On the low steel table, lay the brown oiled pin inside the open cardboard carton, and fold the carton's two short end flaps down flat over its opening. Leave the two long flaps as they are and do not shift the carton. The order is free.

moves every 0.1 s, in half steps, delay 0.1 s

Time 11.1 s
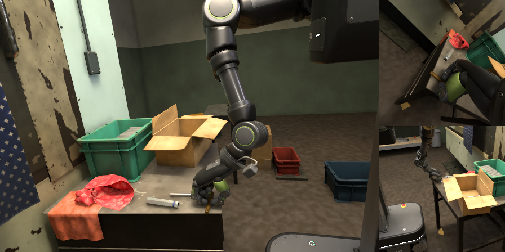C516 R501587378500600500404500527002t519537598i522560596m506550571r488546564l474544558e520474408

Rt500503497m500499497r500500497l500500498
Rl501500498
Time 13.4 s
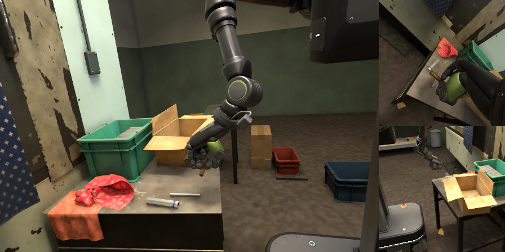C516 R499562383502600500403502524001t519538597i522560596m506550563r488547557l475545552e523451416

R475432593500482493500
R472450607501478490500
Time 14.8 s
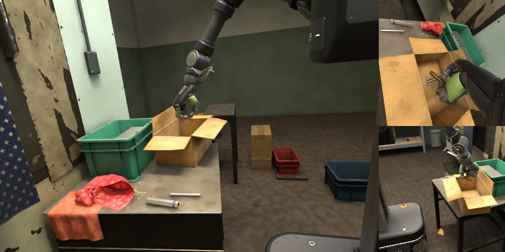C516 R492550462523597507407524474001t519538597i522560596m506550563r488547557l475545552e550438450

R511568567501488494500e488580529
R507590536
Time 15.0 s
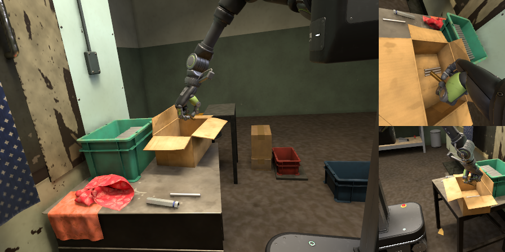C516 R494554471526596508409527469001t519538597i522560596m506550563r488547557l475545552e550444454

R502596513
R500598500
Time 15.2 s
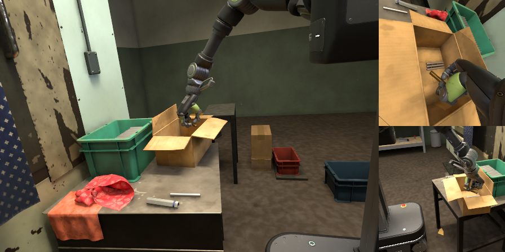C516 R494563474527596509410528467001t519538597i522560596m506550563r488547557l475545552e548452456

R499596496
R499582496
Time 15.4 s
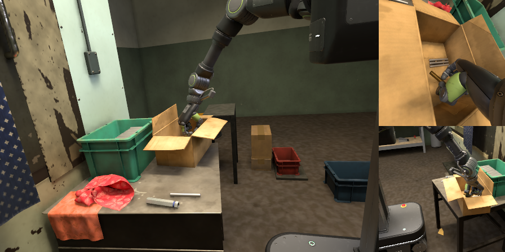C516 R494573474527596509410528467001t519538597i522560596m506550563r488547557l475545552e547460457

R499564496
R497540495
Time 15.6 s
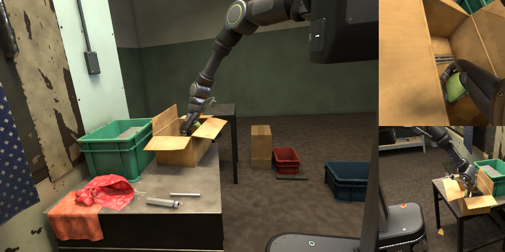C516 R494581474527596509410528467001t519538597i522560596m506550563r488547557l475545552e545468457

R498524494501500502500
R498510497
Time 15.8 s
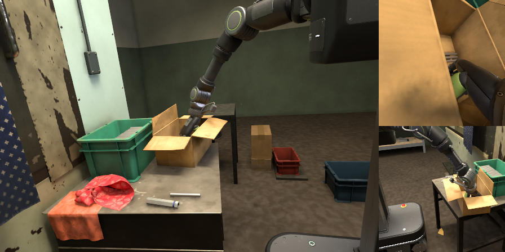C516 R494585474526596509410528467001t519538597i522560596m506550563r488547557l475545552e545473456

hold
hold
